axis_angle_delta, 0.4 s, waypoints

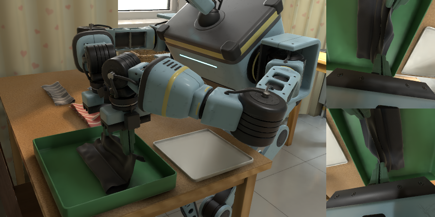R 521 11 81, -7 2 -100, 99 -12 -7, 2. L 531 131 82, -7 2 -100, -99 12 7, 2. Base. Camera 919 730 506, -58 -71 -40, -78 62 5

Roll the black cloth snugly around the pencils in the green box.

right position: 2.4 -0.3 0.8; rotation: 0.15 0.99 0.01 2.0; gripper: 0.0
left position: 2.4 -0.3 0.8; rotation: 0.36 0.92 0.14 0.2; gripper: 0.0
base: 0.0 0.0 0.0
